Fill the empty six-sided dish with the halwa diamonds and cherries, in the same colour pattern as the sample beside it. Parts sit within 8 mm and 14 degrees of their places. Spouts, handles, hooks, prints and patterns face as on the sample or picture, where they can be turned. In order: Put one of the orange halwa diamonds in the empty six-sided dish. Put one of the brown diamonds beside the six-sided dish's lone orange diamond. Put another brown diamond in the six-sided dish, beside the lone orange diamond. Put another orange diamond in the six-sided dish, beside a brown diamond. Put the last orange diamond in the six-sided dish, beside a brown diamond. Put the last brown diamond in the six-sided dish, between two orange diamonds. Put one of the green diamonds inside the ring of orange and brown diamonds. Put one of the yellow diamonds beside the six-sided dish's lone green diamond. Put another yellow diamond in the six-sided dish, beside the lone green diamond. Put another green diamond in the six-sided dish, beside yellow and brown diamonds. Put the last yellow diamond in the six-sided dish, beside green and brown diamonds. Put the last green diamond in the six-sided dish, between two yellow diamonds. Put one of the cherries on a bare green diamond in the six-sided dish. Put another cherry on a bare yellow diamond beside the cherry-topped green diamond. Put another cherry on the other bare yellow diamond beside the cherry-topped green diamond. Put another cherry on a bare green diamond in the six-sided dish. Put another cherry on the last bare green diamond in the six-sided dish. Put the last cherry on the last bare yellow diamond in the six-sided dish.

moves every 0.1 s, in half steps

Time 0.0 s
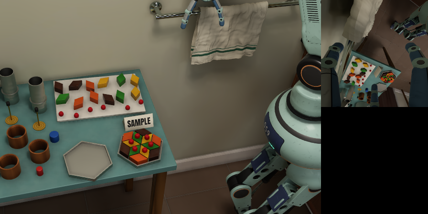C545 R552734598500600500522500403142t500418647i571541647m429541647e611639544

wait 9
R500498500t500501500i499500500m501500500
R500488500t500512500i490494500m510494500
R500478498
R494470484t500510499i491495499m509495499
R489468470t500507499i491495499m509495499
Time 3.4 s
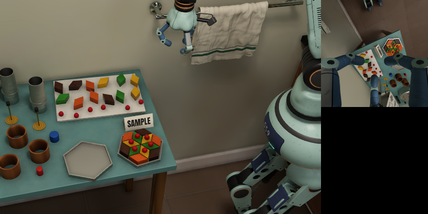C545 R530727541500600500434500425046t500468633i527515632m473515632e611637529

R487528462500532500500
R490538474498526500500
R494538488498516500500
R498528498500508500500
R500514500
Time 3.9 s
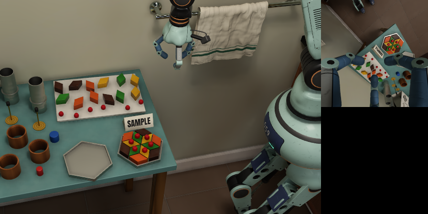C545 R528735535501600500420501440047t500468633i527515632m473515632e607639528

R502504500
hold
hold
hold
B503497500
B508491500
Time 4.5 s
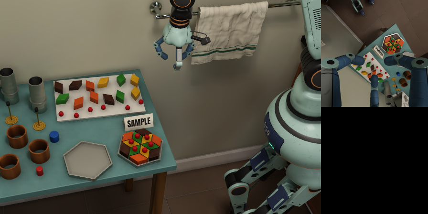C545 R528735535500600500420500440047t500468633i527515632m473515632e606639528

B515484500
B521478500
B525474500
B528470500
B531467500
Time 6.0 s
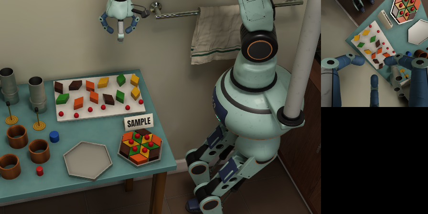C545 R482736566500600500420500440047t500468633i527515632m473515632e561639558

hold
hold
hold
hold
hold
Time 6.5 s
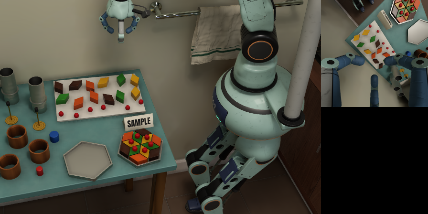C545 R482736566500600500420500440047t500468633i527515632m473515632e562639558

hold
R500502500
R502516500e500516500
R504534500e502536500
R504542500e502550498
R502534502e504550498
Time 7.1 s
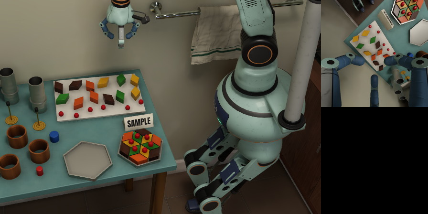C545 R483742566500600500420500440047t500468633i527515632m473515632e562645558

R496526500e504540500
Re502522500
hold
hold
hold
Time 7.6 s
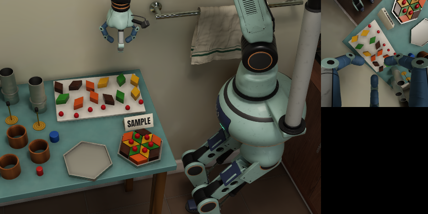C545 R482745566500600500420500440047t500468633i527515632m473515632e562650558

R500502500
Rt500501500
R490502500
R476502500
R456500499
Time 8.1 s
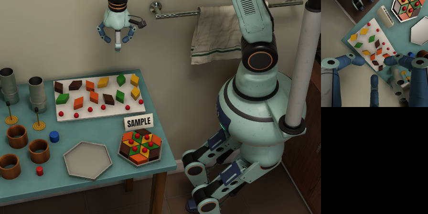C545 R479746566500600500420500440046t500469633i527515632m473515632e560651558

R438502497
R420508497
R410518496
R428548497
R460580499
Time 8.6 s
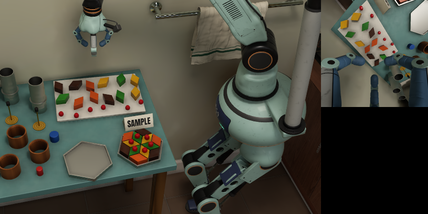C545 R459753565501600500420501440046t500469633i527515632m473515632e542662559

R486598500
R498604500500498502500
R500602500
R500602500
R500596500
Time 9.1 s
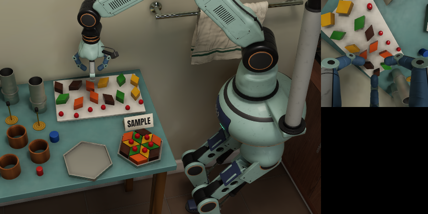C545 R458781565500600500420500439046t500469633i527515632m473515632e532671559

R502590500
R502576500
R502560500
R500544500
R500530500
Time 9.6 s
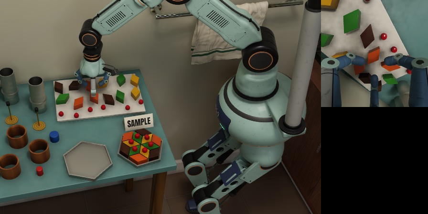C545 R458798565500600500420500439046t500469633i527515632m473515632e525680560

R500514500
hold
R500502500
hold
hold
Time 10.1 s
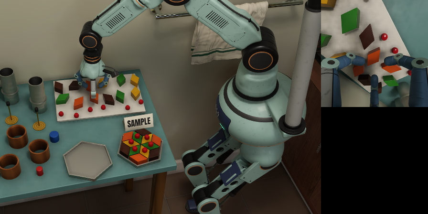C545 R458799565500600500420500439046t500469633i527515632m473515632e524681560

R500506500
R502514500
R502522500
R500524500
R498520500
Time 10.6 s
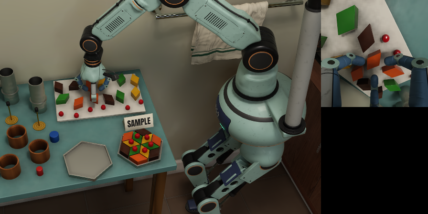C545 R459804565500600500420500439046t500469633i527515632m473515632e523683560

R500516500
R502510500
hold
hold
R498504500
R498508500
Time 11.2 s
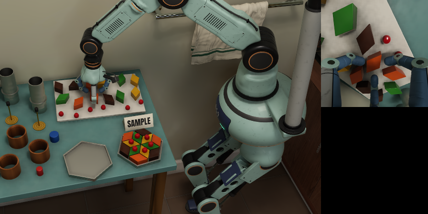C545 R459806565500600500420500439046t500469633i527515632m473515632e522684560

R500508500
R500506500
R500504500
hold
hold
Rt500503500i496498500m504498500
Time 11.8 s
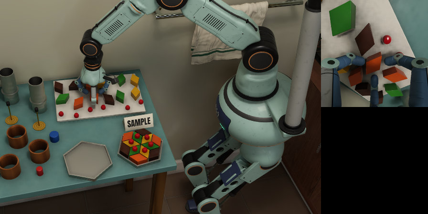C545 R458807565500600500420500439046t500469633i527515632m473515632e521685560

hold
Rt500504500i496498500m504498500
Rt500506500i496498500m504498500
Ri496498500m504498500
Rt500504500i496498500m504498500
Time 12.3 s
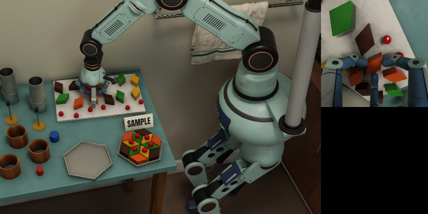C545 R459807565500600500420500439034t500476633i522513633m478513633e521685560

Rt500499499i499499499m501499499
Rt500501498i497497497m503498497
Rt500502498i496497497m505497497
Rt500503498i496497498
hold
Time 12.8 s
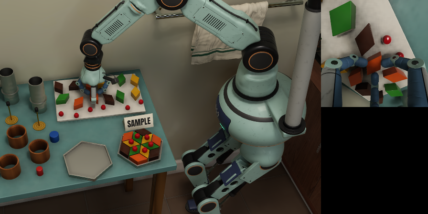C545 R459807565500600500420500439032t500475632i520512632m480512632e521685560

Rm503497499
hold
R500500500
R500490500
R500476498m502496498
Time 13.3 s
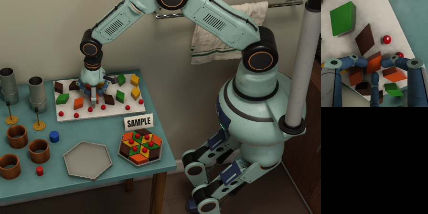C545 R459806565500600500420500439031t500475632i520512632m480512632e522685560

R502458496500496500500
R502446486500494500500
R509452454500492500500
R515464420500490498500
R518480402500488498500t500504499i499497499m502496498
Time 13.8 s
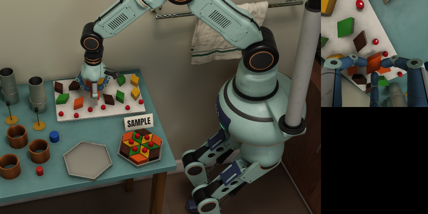C545 R460795556500600500424500435031t500475632i519512632m480512632e527677555

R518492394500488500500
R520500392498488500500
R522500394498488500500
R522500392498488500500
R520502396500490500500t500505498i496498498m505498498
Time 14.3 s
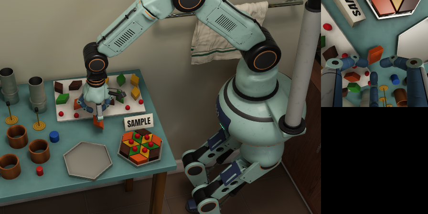C545 R466794527500600500432500427027t500478632i519510631m481508631e530676542

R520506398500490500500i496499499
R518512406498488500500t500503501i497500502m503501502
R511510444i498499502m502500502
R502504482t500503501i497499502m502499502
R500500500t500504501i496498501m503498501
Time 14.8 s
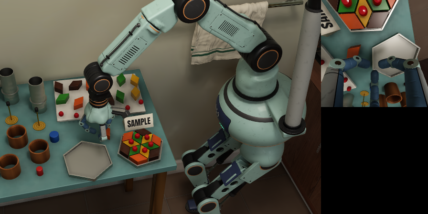C545 R469796508500600500437500422019t500482632i515509633m485509632e531678534

R500500500500500500500t500504500i496498500m504497500
R500500500t500504500i495497500m504497500
Rt500488501i511506500m489506500
Rt500483500i516509500m484509500
hold
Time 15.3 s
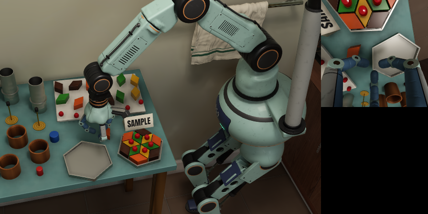C545 R469796508500600500437500422030t500475633i519511633m481511633e531678534

hold
hold
Rm499501500
hold
hold
R502500510
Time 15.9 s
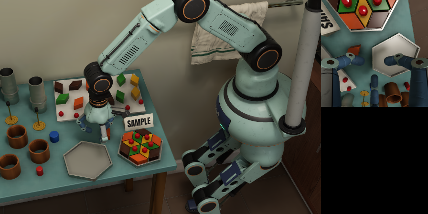C545 R469796509500600500437500422046t500469633i527516633m473516633e531678534

R506500524500502500500
R509500542500508500500
R511502556500514500500
R513516560500524500500
R513532554500532500500
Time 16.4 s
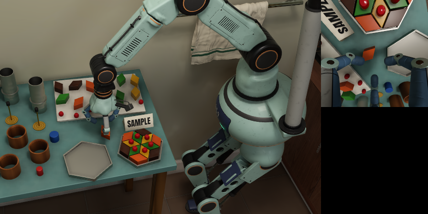C545 R472798521500600500427499432046t500469633i527516633m473516633e532675539

R507542534500532500500
R502544512500526498500
R500536502502518498500
R500524500502510500500
R500512500
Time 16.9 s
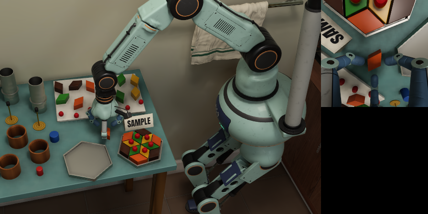C545 R473807524500600500416501446046t500469633i527516633m473516633e528680540

hold
R500500500
hold
Rt500504500i495497500m505497500
R500508500
R502514498498502500500i495497500
R502510498t500506500i495497500m505497500
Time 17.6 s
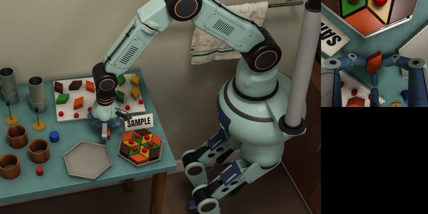C545 R473809524500600500415500447036t500473633i522513633m478513633e527681539

R502504500i495497500m505497500
Ri495497500
Rt500499499i498498498m502499498
Rt500502498i495497496m504497496
Rm505497497
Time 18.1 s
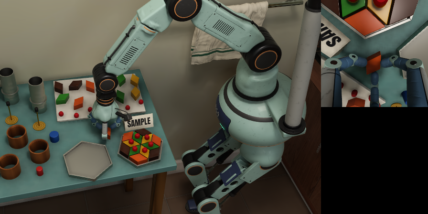C545 R473810524500600500415500447031t500474632i519512633m481512632e527681539

Rm503497498
Ri497497498
R500498500i498496498
R500490500
R500478500
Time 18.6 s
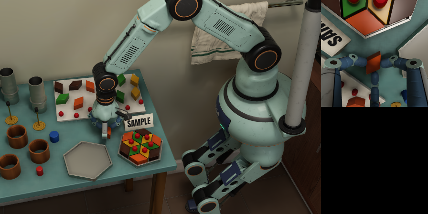C545 R473808524500600500415500447030t500474633i518511632m481511632e527680540

R500460500500496500500
R498446496500490500500
R496442474502482500500
R491448446502476500500
R487470422500474500500t500504498i498496499m501496499
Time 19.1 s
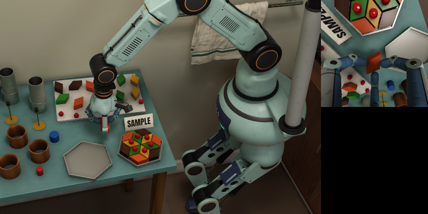C545 R472795517500600500424500435030t500474633i518511632m481511632e533674538

R485500416500474500500
R489524432500476500500
R495538458498482500500
R496538482498488500500
R498528496
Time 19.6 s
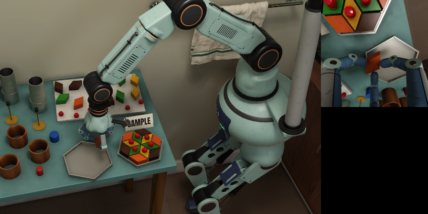C545 R470802504500600500436500423030t500473633i518511632m481511632e529682531

R500514500500498502500
hold
hold
hold
R502504498500496500500t500505497i500496499m501497499
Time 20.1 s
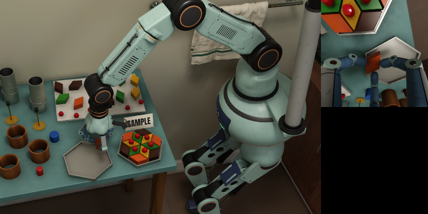C545 R470803504500600500437500422030t500473633i518511632m481511632e529682530

R502510498500494500500
R500516498
R500518500
R500518500
R500514500
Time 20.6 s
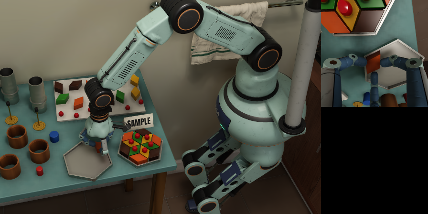C545 R470807503500600500439500421031t500474633i519510633m481511632e527685529

R500508500
hold
hold
Rt500502499i499499499m501498500
Rt500500501i499500500m501500500
R500500500500498498500t500498500i502501500m498501500
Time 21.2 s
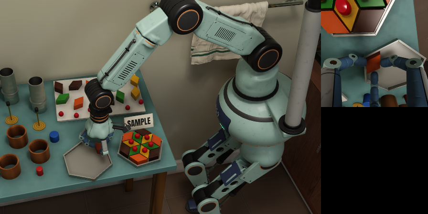C545 R470808503500600500439500421031t500473633i519511633m481511633e527685529

Rt500495500i504502500m496502500
R500502500500500500500t500496500i506504500m494503500
Rt500499500
R500500500
R500496500t500499500i503502500m497502500
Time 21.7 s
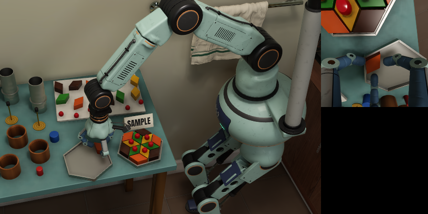C545 R470808503500600500439500420042t500470633i525514633m475514633e527686529

R500486500
R498474502
R492460514500504500500
R481452530500508500500
R465462555500510500500
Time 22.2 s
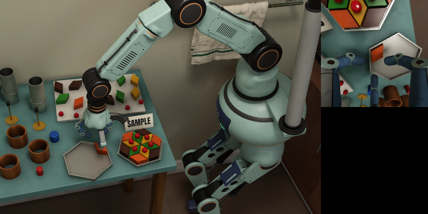C545 R467799508500600500436500423046t500469633i527515633m473515633e529681532

R449478577500512500500
R443492587500514500500
R442498591500514500500
R444500591500514500500
R444500591500514500500
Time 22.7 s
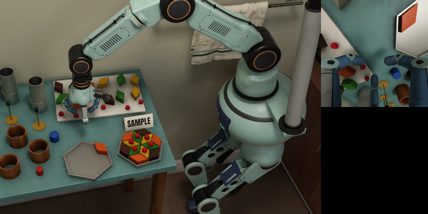C545 R452797532500600499427500432047t500469633i527515633m473515633e523685543

R442500591502516500500
R442502589502514500500
R442502589500512502500
R444500589500508502500
R442500591
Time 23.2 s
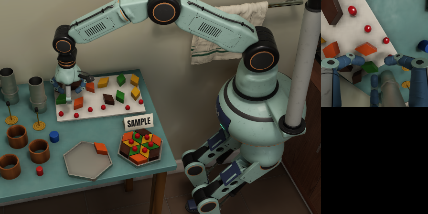C545 R437797556500600499420500440047t500469633i527515633m473515633e515695555

R442502589502502500500
R447508583
R455514571
R465524555
R475534538
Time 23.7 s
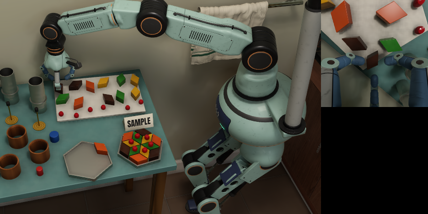C545 R425801575501600500420501440047t500469633i527515633m473515633e508716566

R488532518
R496526504500500502500
hold
R500504500
hold
hold
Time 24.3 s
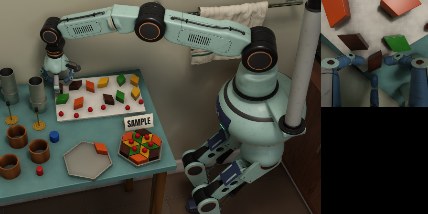C545 R424805577500600500420500440047t500469633i527515633m473515633e507722567

R500508498t500504500i495497500m505498500
R498514498
Ri495497500m505497500
Rt500506500i495497500m505497500
Ri495497500m505497500
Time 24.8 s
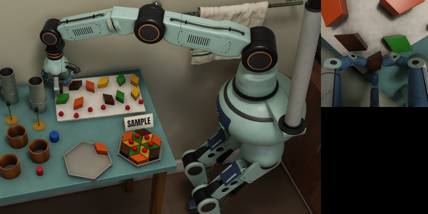C545 R423807577500600500420500440035t500474633i522512633m479512633e507723567

Rt500505500i495497500m505497500
Rt500500498i497499498m502499498
Rt500502497i495497496m505497496
Ri495496496
hold
